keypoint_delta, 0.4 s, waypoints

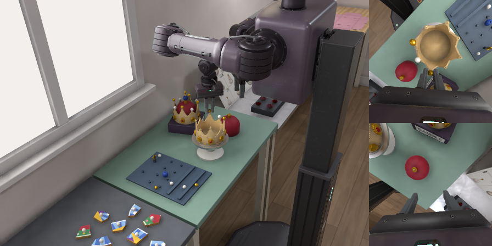R 219 785 1481, 0 100 0, -19 0 98, 66. L 69 777 1315, 0 100 -1, -98 0 -19, 14. Base. Camera 966, -3 54 84, 100 5 0

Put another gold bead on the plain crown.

R500500500 L500504500505500501496500499 B500500500
